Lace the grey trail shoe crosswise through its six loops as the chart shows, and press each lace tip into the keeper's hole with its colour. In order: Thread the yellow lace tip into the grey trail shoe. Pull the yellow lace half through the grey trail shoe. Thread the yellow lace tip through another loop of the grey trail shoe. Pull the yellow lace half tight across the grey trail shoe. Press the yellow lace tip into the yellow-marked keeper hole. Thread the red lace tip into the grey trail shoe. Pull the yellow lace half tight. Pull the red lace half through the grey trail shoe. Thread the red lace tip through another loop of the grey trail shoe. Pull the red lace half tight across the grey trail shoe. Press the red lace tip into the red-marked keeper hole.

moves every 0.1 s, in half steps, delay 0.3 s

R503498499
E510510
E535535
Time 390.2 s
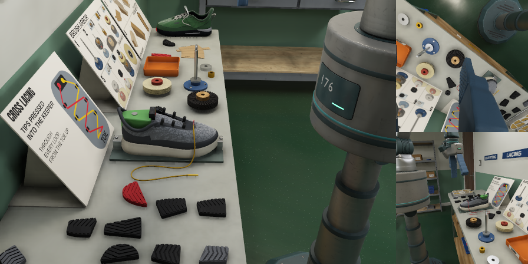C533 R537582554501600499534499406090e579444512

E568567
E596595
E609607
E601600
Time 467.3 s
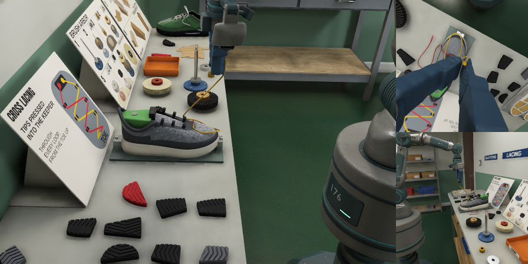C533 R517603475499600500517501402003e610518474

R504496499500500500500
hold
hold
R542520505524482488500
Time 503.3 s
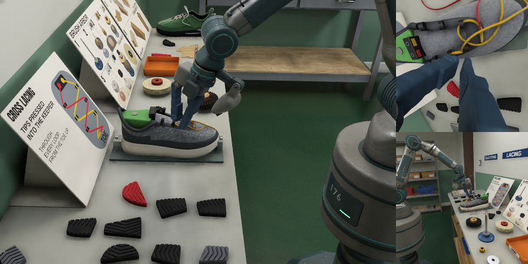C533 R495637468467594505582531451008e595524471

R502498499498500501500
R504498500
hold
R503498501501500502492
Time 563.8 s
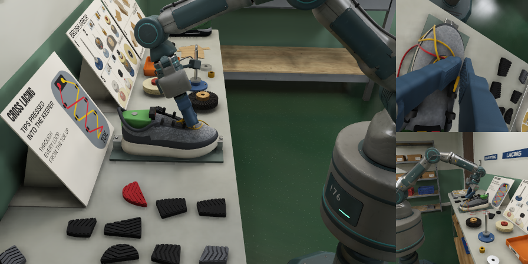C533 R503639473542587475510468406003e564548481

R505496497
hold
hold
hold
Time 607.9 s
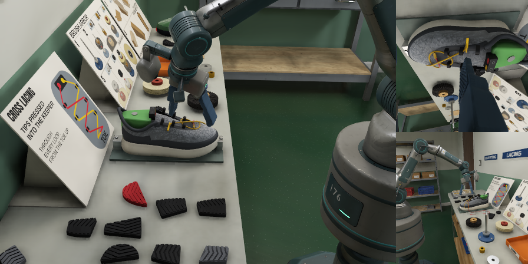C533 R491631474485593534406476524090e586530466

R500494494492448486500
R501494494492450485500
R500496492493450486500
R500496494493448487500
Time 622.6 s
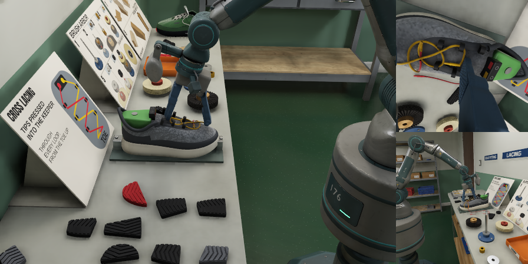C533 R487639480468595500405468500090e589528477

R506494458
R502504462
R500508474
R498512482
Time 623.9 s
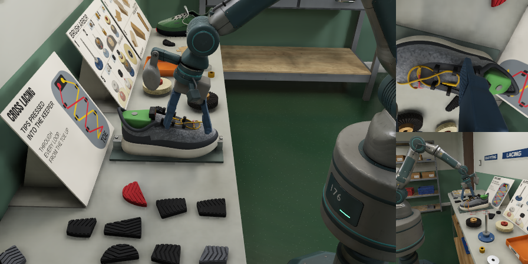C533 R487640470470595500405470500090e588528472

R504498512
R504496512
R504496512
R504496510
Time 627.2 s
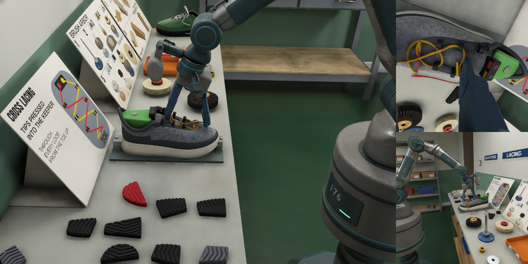C533 R486639481465594500406465500090e589527477

R504498512
R502498514
hold
hold
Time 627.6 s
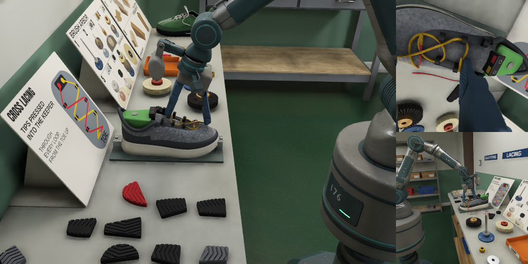C533 R487640483465594500406465500090e590527478

hold
hold
hold
hold
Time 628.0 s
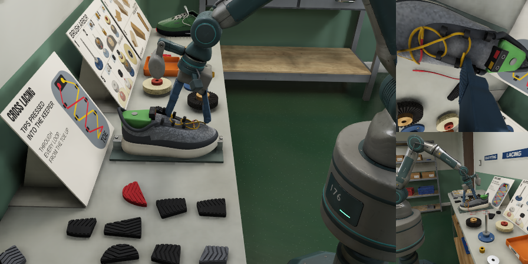C533 R487640485465594500406465500090e589527478

R504498502498500498500
R506498502494498494500
R506498504
R506498506498498498500
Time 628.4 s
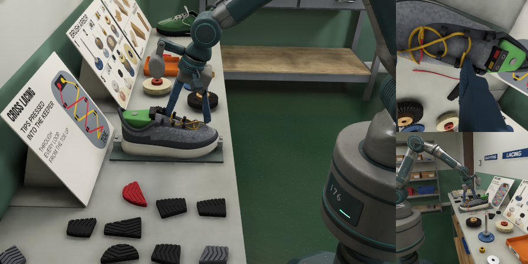C533 R487640485465594500406465500090e589527478

R506496508
R506498510
R506498510498500498500
R506500508496500498500
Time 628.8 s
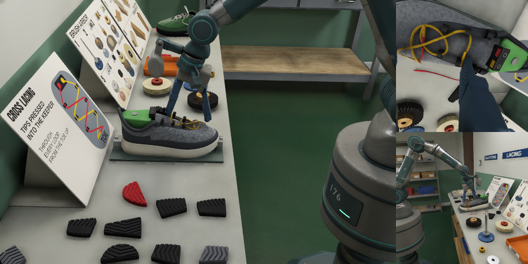C533 R487640486468595497405468500090e589528480

R506500508494498500500
R506500508492498500500
hold
hold
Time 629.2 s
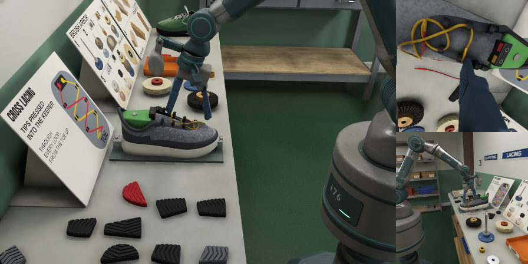C533 R487639488468595495405468500090e588528481

hold
hold
hold
R502496500500498502500
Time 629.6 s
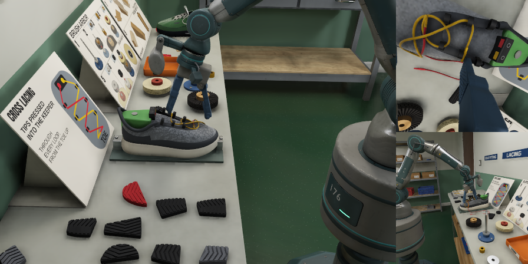C533 R487640489468594491405468501090e588528482

R502496498496498502500
R500496494490496504500
R500498490484496508500
R500500488482496507500
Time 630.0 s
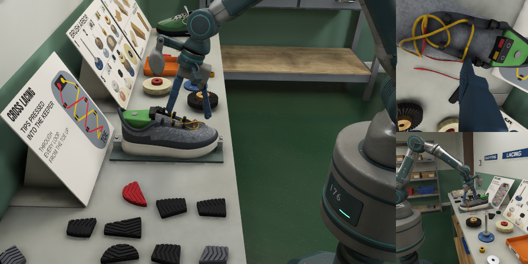C533 R487640489468594491405468500090e588528482

R501500488484496507500
R502502492
hold
R504500498
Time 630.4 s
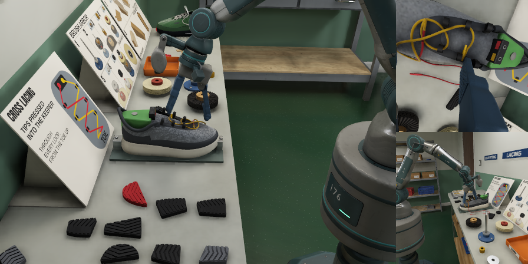C533 R487640487464591480407464501090e588528484

R504500502
R504502504
R503502508
R503502510500500500500
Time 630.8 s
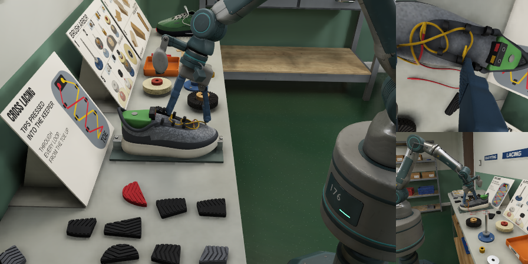C533 R487640487463590476408462502090e588529485

R503502508
R504502506
hold
hold
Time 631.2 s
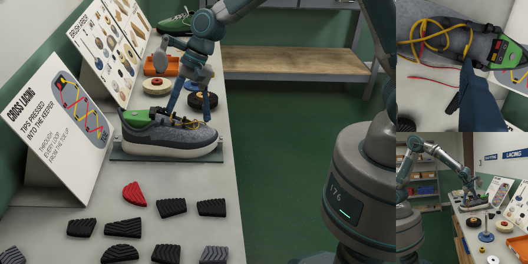C533 R487640488462589476408462502090e588529486

hold
hold
hold
R502498500
R502494500
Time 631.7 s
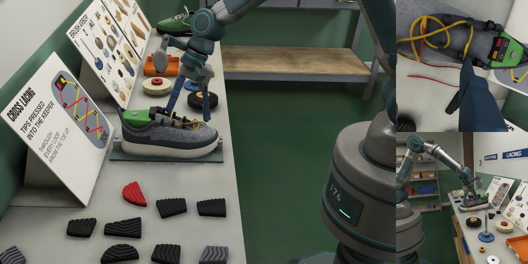C533 R487640489462589476408462502090e588529486

R502490500504500498500
R504484498508502497500
R506480494514502497500
R508478493518504495500
R507484478524508495500
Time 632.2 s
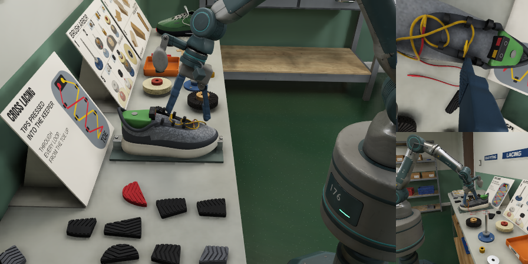C533 R486640489463590477407462502090e588529486

R504492460530510499500
R502496442522506501500
R501496434
R500500440
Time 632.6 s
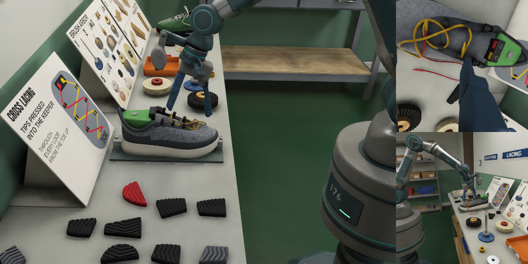C533 R488637487465593490406465500090e591527481

R500504448
R500506466
R498510482
R500510494498500496500
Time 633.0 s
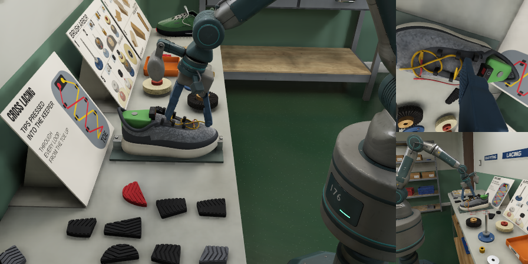C533 R487637474465594501406465499090e591526474

R504506502498500490500
R506502506
R508500506
R508496508
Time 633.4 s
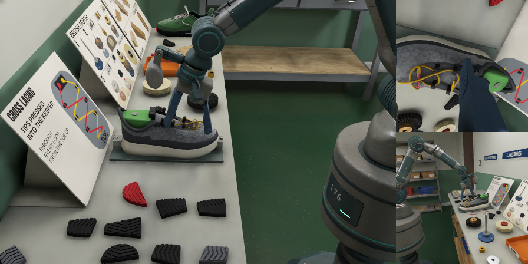C533 R487639470466594500406466500090e590527472

R506496510
R504498512
R504498510
R504498506
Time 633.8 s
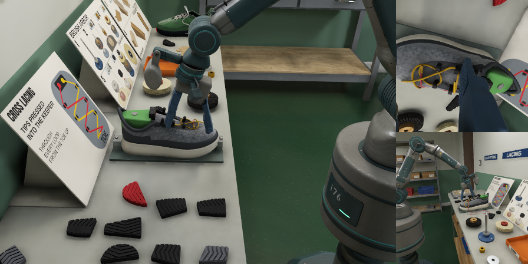C533 R488639471469595500405469500090e589527473

hold
hold
hold
hold
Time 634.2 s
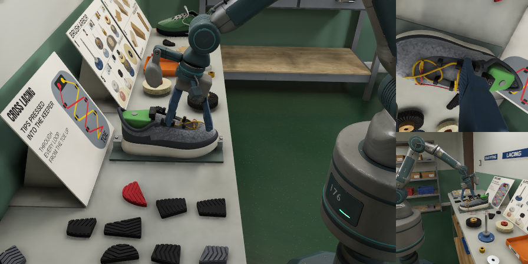C533 R488639473469595500405469500090e589527474

R504498504
R504498508
R504498510
R504498510
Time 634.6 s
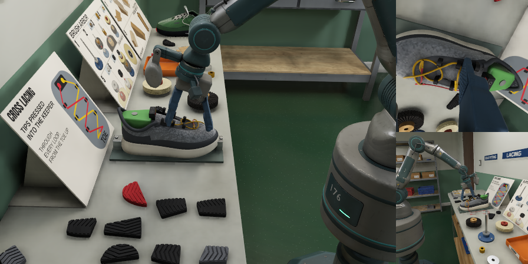C533 R488639473469595500405469500090e589527474

hold
hold
hold
hold
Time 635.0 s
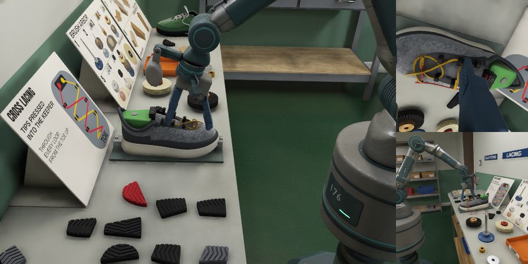C533 R488639475469595499405469500090e589527474

R504498502
R504498504
R500494504502500504500
R496490504502500510500
R500482512
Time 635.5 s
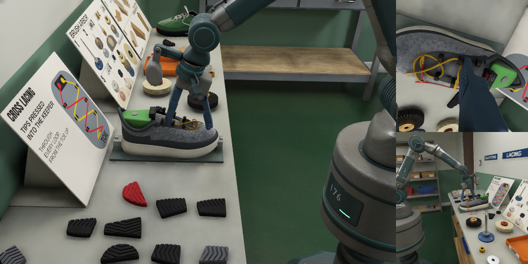C533 R488639475469595500405469500090e589527475

R506478524
R504482540504500500500
R504490548508502500500
R502498540516502500500
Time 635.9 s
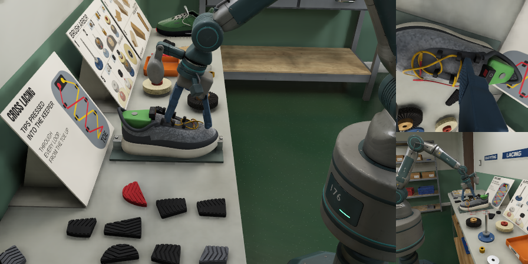C533 R487638476465594500406465500090e591526475

R500502524524502498500
R500504516528502498500
R498504516528502500500
R500504516526504500500
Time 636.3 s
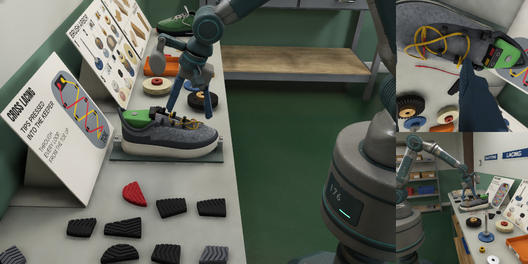C533 R488636486465594506406465498090e592526477

R500504512526504498500
R500504512528502497500
R498504512526502499500
R500502508516502500500
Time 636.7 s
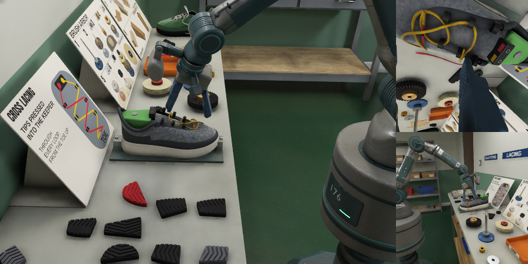C533 R487637490467591525406467493090e589527474

R502498502
hold
hold
R500504500500500500460
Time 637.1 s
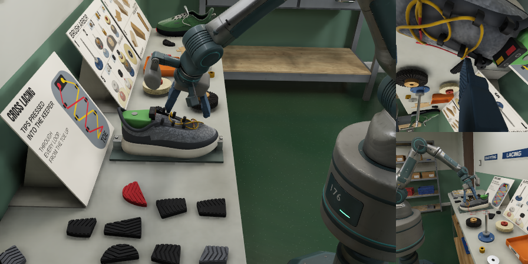C533 R486639492469586540405470489090e586529471

R496510504500500500460
R494512506500500502460
R496512504500500502460
R500510502500500500460
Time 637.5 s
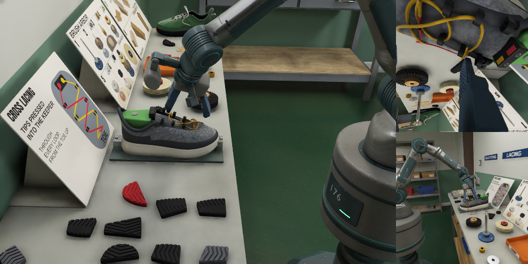C533 R486639492469586540405470489090e585530471

R500508500500500500465
hold
R500500496
hold
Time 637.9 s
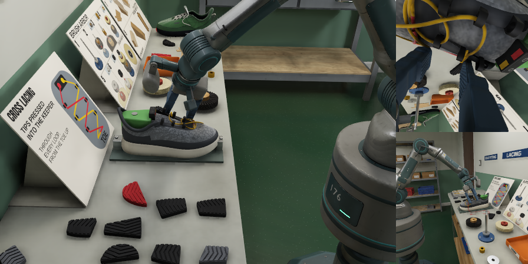C533 R485642494469586541405471489044e583531471

hold
hold
hold
R506494496
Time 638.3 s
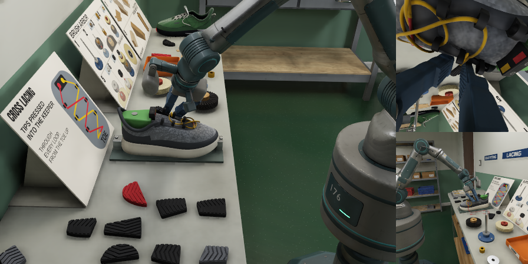C533 R485643494468586541405470489015e583531471

R506492494
R506492494
hold
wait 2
R504496496500500500491
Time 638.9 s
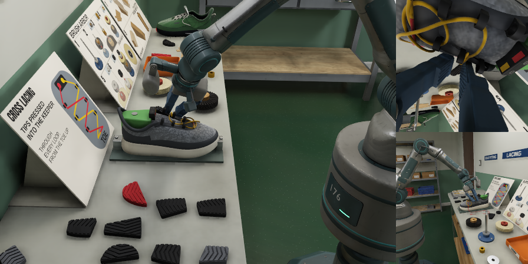C533 R485642493468586541405470489015e583531471

hold
hold
hold
hold
hold
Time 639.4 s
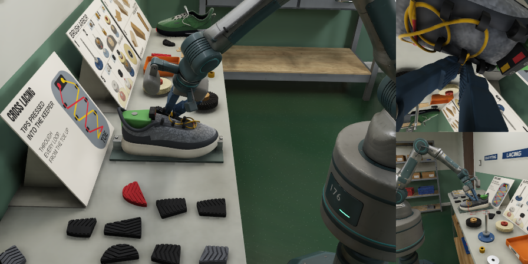C533 R485642493468585541405470489004e583531471

R502492506
R500484512
R500468514
R498454510498500498500
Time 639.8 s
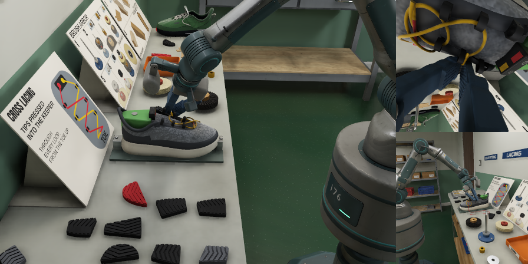C533 R485642493468586541405470489004e583531471

R496444498494494488500
R492442488489486478500
R488440482486482472500
R487438479483480471500
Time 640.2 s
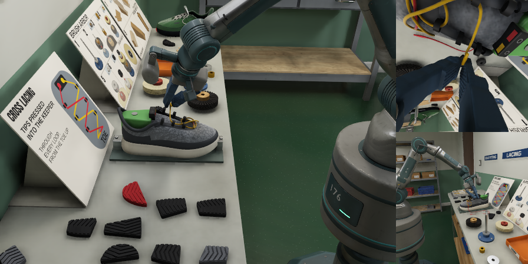C533 R485635495469587539405471489004e586529472

R490436477483482472500
R494436477484484473500
R497434477488486479500
R500434477492490483500
